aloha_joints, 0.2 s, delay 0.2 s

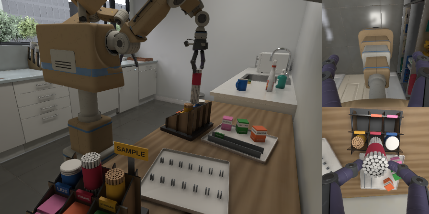R joints 2 133 -6 105 -73 40 115, 260 -539 1174, 0 1 -100, 99 -12 0, 39, tips 0 -28 146, 0 28 147. L joints 130 -12 -107 79 -71 43 -87, 348 -5 1152, 0 0 -100, 0 -100 0, 126, tips 0 75 146, 0 -74 147. Torso joints 582. Base. Camera -687 -902 1309, 81 49 -32, 53 -85 3
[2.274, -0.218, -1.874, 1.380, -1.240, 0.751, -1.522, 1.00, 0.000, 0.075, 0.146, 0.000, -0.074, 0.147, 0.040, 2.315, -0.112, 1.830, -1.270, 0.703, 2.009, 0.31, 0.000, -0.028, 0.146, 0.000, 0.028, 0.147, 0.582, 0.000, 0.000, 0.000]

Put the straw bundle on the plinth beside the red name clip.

[2.274, -0.218, -1.875, 1.379, -1.240, 0.752, -1.522, 1.00, 0.000, 0.075, 0.146, 0.000, -0.074, 0.147, 0.027, 2.233, -0.134, 1.890, -1.233, 0.586, 2.073, 0.20, 0.000, -0.019, 0.144, 0.000, 0.015, 0.143, 0.582, 0.000, 0.000, 0.000]
